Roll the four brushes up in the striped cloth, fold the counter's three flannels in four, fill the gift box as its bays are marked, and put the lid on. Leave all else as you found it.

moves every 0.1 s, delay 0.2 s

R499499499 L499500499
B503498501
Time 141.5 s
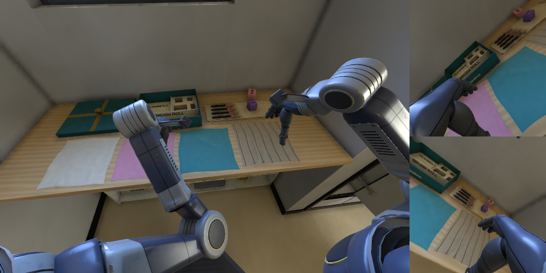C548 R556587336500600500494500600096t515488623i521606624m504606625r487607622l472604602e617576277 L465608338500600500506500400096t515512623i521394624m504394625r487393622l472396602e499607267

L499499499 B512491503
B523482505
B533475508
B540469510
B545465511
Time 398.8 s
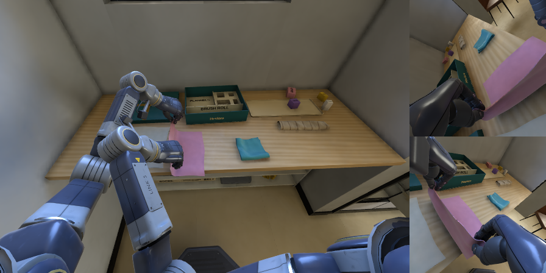C548 R468620326486598514585505552000t515544622i520556626m504553624r488549622l472551609e486595238 L465619378493597525401495490000t512460625i521451625m504450626r488453621l472411609e425597298

R515505500499505505500 L515505501500500504500
R518506500499506505500 L518506501500500505500
R520508500499508506500 L520507500501501506500
R521509500499508507500 L520509500501501507500
R520510501498506506500e501503500 L520511501501501507500
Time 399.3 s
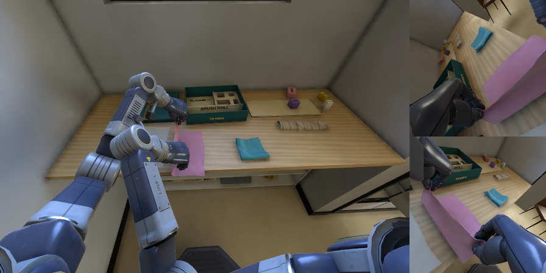C548 R474622327481597514588511546000t515544622i520556626m504553624r488549622l472551609e487597238 L471622379487596525401489491000t512460625i521451625m504450626r488453621l472411609e428597300

R519512501498504505500e501503500 L520512501501501505500e510496505
R518514500499502505500 L518514500500501505500
R517515500499501504500 L516514500500500504500
R516516500498500503500 L516515500500500504500
R516516500498500504500 L516516500500500504500
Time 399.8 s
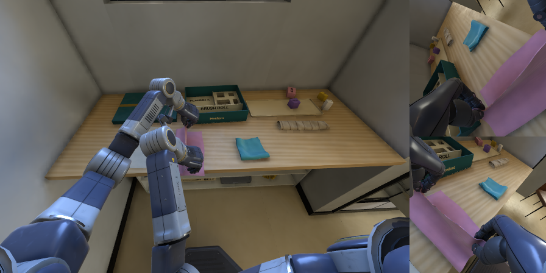C548 R485629328471595513590523536000t515544622i520556626m504553624r488549622l472551609e489601237 L481629380476593526403477493000t512460625i521451625m504449627r488453621l472411609e436595302

R515515500499500504500 L515515500500500504500
R513513499499500503500 L513513499500500503500
R510510499499500502500 L510510499500500502500
R507507499 L507507499500500502500
R504504499500500501500 L504503499
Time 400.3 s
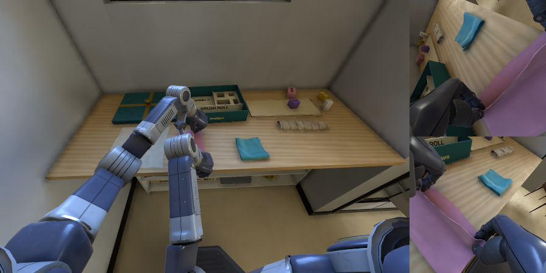C548 R492637328465593510589530535000t515544622i520556626m504553624r488549622l472551609e491605238 L489638380469592525405470492000t512460625i521451625m504449627r488453621l472411609e442595303

hold
hold
hold
hold
hold
R501499498
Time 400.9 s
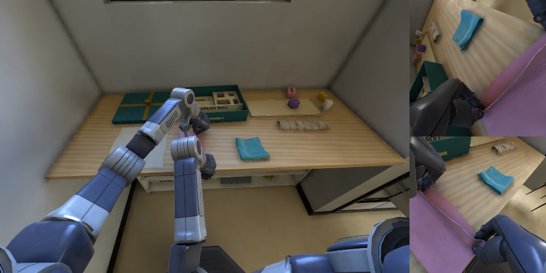C548 R493639328464593510588531535000t515544622i520556626m504553624r488549622l472551609e492606237 L490639380468591525405469492000t512460625i521451625m504449627r488453621l472411609e443595303

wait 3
R501499499t502511495i500489496m500498499r500502500l500502500 L501499500t505480492i499509496m500506496r500497501
R502498499t501498500i500500499m500507501r499511501l499507501 L502499500t504496497i500493501m499494499r499490501l500503500
R503498499t500482502i500513500m500515501r499523502l499519501 L503498500t503513500i500481501m500485499r499475503l501510501
R503498499t500477502i500514500m500519501r500517500l500521500 L503498499t503520500i500476501m500481500r500480500l501512500
R503498500t499479502i500516500r501509499 L503498499t502522500i500478498m500486499r499485499l500507499
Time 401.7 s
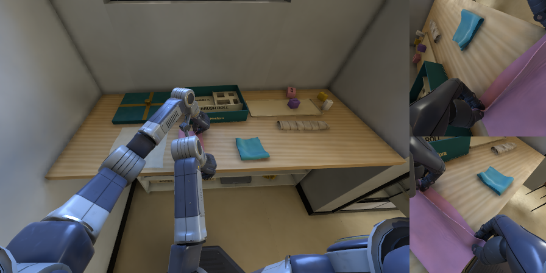C548 R494638328464593510588531535003t516540623i521558625m504559625r487559623l471559610e492606237 L490639380468591525405469492001t514461624i521446627m504444626r487443623l472416611e444595304

Ri500508499m500508500r501506499l501508499 Lt500512500i500488499m500490500r501494498l500504499
R502499500t500496500i500504500l501504500 L502498499t500503500i500496500r501495499l500500499
R503498500 L502498499m500497500
R503498499l500501500 L502498499i500501500r500498500
R503498499 L502499499
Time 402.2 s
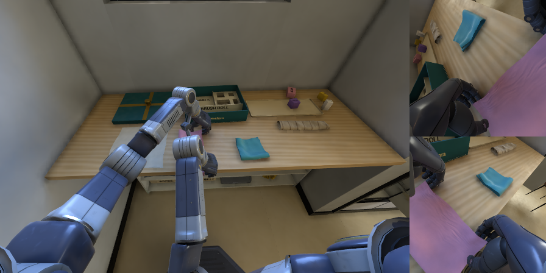C548 R495638328464593510588531535038t515520624i521574625m504573625r488573622l472576610e492606238 L491638380468591525405469492039t515480624i521426626m504427625r488427622l472424609e444594304

R502496499500500499500 L503498499
R502492499501500498500
R501489499501500497500 L502495499500500499500
R502487499501500496500e496494501 L501492499500500498500
R502487499502500496500 L501489499501500497500
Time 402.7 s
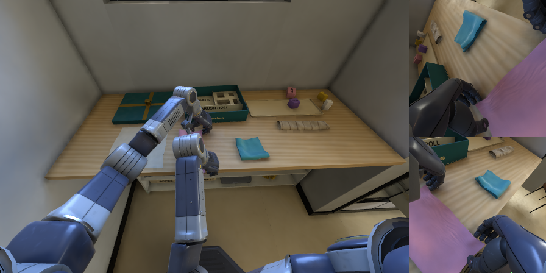C548 R496635328466593511589528535038t515520624i521574626m504573625r488573622l472576609e491605238 L493637381469592525405470493038t515480624i521427626m504427625r487426622l472424609e445594304

R501487499502500496500 L501487498501500496500
R501489499501500496500 L502486498500500496500
R502491499 L502486499500500496500
R502495499501500499500 L502489500500500496500
L502492499
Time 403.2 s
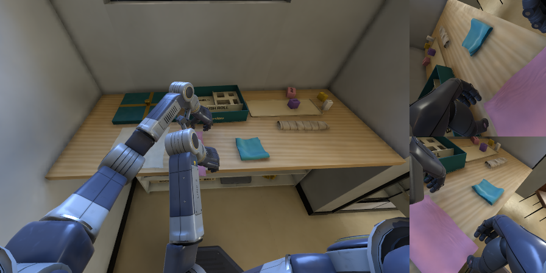C548 R497629329473595513591521536038t515520624i521574626m504573625r488573622l472576609e490603239 L493631380475593526403477492038t515480624i521427626m504427625r487426622l472424609e443593304

L501495499500500499500
hold
hold
hold
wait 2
L501499498
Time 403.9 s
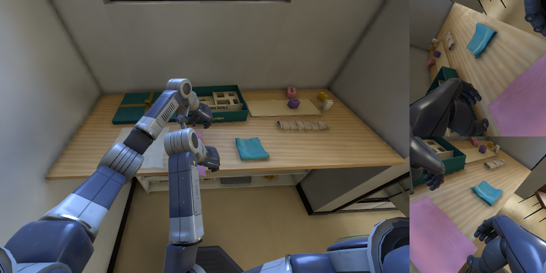C548 R497628329473595514591521536038t515520624i521574626m504573625r488573622l472576609e490604238 L494629381478594526403479492038t515480624i521427626m504427625r487426622l472424609e443593305

hold
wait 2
R505499498500497499500t500499500i500501500m500501500r500502500l500501500 L499498495500497499500
R510498497500494497500t500497500i500503500m500503500r500504500l500503500 L498497492500494498500t500501500
R514498496500491496500 L496495489500492497500
R518497495501488495500t500496500i500503500m500504500r500504500l500504500 L495494486500490497500i500499500m500499500r500499500l500499500
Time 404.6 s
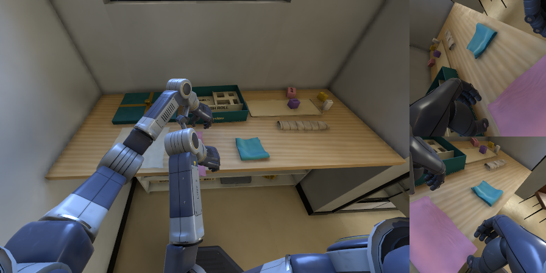C548 R498628328474596513590519539039t515520624i521574626m504574625r488574622l472576609e491605238 L493628379478594525403480489038t515480624i521427626m504427625r487426622l472424609e441595303

R521497494501486494500t500497500i500503500m500503500 L494494484500487496500
R523497493501485493500t500497500i500503500m500503500r500503500l500503500e510512494 L494494482499486496500t500501500i500499500m500499500
R524497493501485493500t500496500i500504500m500504500r500504500l500504500 L493493482499486496500
R524497494501485493500 L493493482499487495500t500501500i500499500m500499500r500499500l500499500
R523497494501485493500t500495500i500504500m500504500r500504500l501504500 L493494482499487495500e489512489
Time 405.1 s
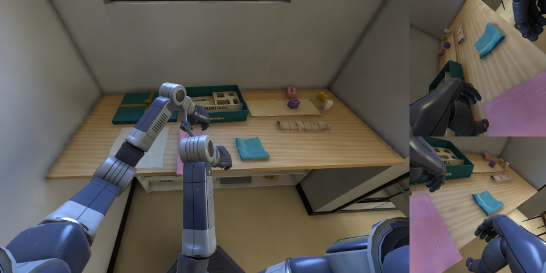C548 R509627326482598508579509560049t515515624i521579626m504579625r488579622l472581610e497611235 L490625371480596520406487468040t515481624i521426626m504426625r487425622l472423609e435604297

R523498494501485493500m500503500 L493496482499486496500
R523499496501485494500i500503500r500503500l500502500 L493498484501486495500
R522499498503485495500 L494499484503486494500
R522499499504486495500 L493501484503486493500
R522500500504486495500 L494502484504486492500
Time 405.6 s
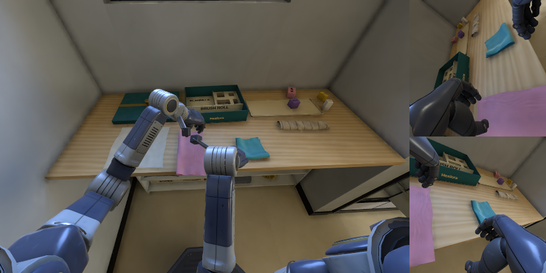C548 R523626323492599507559499581059t515510624i521584626m504584625r488584622l472587609e506620233 L486623362485598516417497444041t515481624i521425626m504425625r487424622l472422609e430613289

R522500500504486496500e521513500 L494503485505486492500
R523500500504486496500e522513500 L493504485504486493500
R522500500504486495500 L494503484504486493500
R522500500504486495500 L494503484504486493500
R522500501504486496500 L495504484504486493500
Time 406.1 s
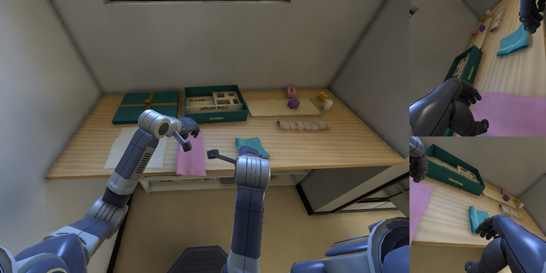C548 R535626324499599514533488593059t515510624i521584626m504584625r488585622l472587609e519628233 L483625354495598521437513424041t515481624i521425626m504425625r487424622l472422609e430625273

R521500501504486496500 L496505484505486493500
R516500501504488497500e513504499 L498506483507486493500
R511499501504490499500e496498498 L501508480508487494500
R508499500504491500500e493498500 L503509479509488495500
R508500500504492500500e496499501 L505510479510487496500
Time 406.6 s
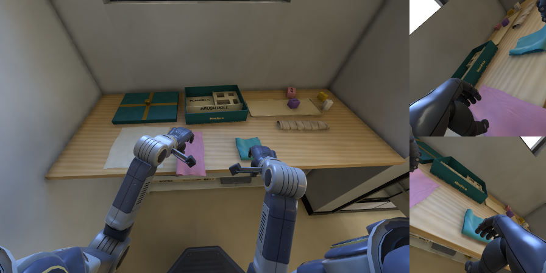C548 R545626326501598521508479597059t515510624i521584626m504584625r488585622l472587609e528632234 L481627345502595532462530412041t515481624i521425626m504425625r487424622l472422609e438634251

R507500501504492501500e498500502 L506510479510487496500
R507500501504492501500e499500503 L506510478510488496500
R507501501504493500500e499500504 L506511478510487496500
R506500501504493500500e500501505 L506511479510487496500
R505500501504492500500e501501506 L505511481511487496500
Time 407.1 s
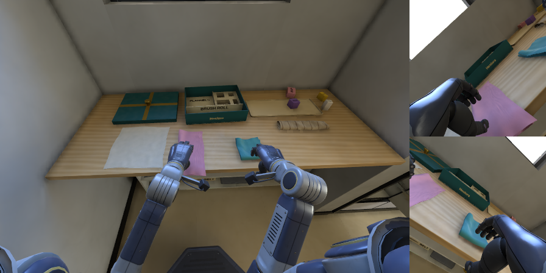C548 R549626327497596528492471596059t515510624i521584626m504584625r488585622l472587609e527632235 L484633334500587549488549414041t515481624i521425626m504425625r487424622l472422609e449635221

R505500501504492500500e502501506 L505512484511488497500
R505500502504493501500e507502505 L504517491508493498500
R505500504504493501500e511503504 L502521498505498499500e507493488
R504500503503495501500e512503503 L500517505503500500500
R502499502501498500500e510503502 L498510510
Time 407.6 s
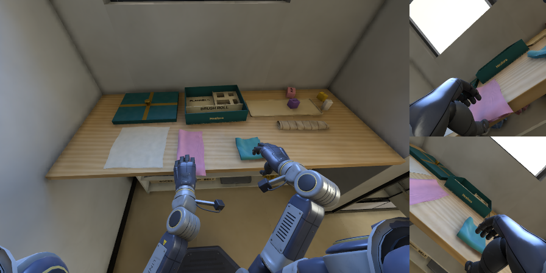C548 R552626329492593535479464591059t515510624i521584626m504584625r488585622l472587609e530633238 L486640328495577563506563423041t515481624i521425626m504425625r487424622l472422609e457628204

R500500500500499500500 L498504507
hold
hold
hold
hold
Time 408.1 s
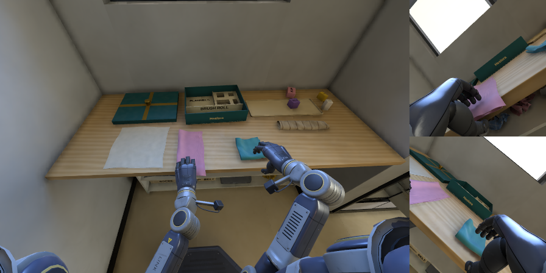C548 R553626330490593536476463590059t515510624i521584626m504584625r488585622l472587609e532634239 L486645330495576564506565424041t515481624i521425626m504425625r487424622l472422609e456629206

hold
R499499500 L499499500
hold
hold
R500499499
hold
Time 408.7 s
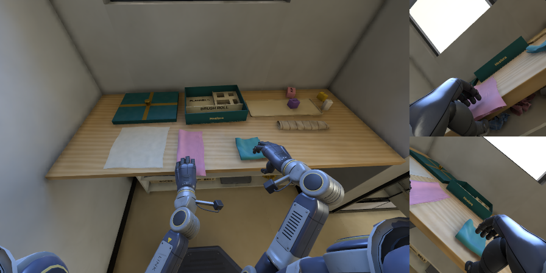C548 R553626330490593536476463590059t515510624i521584626m504584625r488585622l472587609e533634239 L486644331495576564506565424041t515481624i521425626m504425625r487424622l472422609e456630206

Lt500499500i500501500r500502500l500502500
L500498498t500495500i500503500m500501500
L500497497t500496500i500504500m500503500r500503500l500503500
L500498496t500496500m500502500r500503500l500503500
Lt500490498i500506499m500504499r500506500l500506500
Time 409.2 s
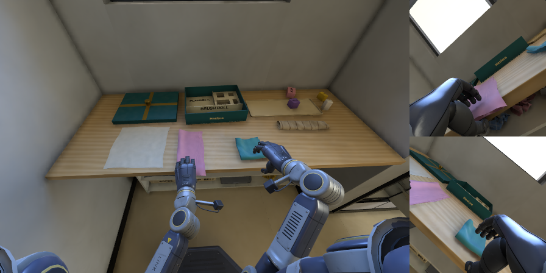C548 R553626330490593536476463590059t515510624i521584626m504584625r488585622l472587609e533634239 L486644330495576564506565424038t515479624i521427626m504425625r487426622l472424609e456629206

L499499498t500499500i500501500m500501500
L499500497t500495499i500504499m500502500r500505500l500505500
L500501497t500501501i500502501m500502501r500501500l500501500
L500501497t500498500i500504500m500504500r500502500l500502500
Lt500499501m500505500
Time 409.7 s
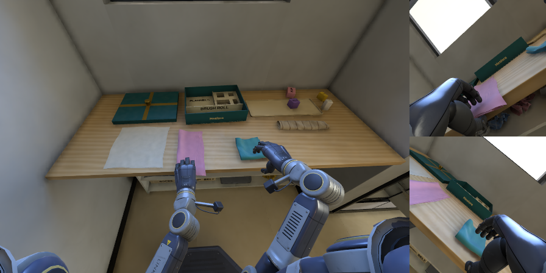C548 R553626330490593536476463590059t515510624i521584626m504584625r488585622l472587609e533634239 L486644329495576564506565424026t515472624i521432625m504429625r487433622l472431609e457629205

L500500498t500497500i500504500m500505500r500504500l500504500
L500500497m500505500
L499499497t500495498i500503499m500501499r500505500l500505500
L499498497t501486496i500508497m500503498r500505500l501505500
L500498497t502480493i499511496m500504498
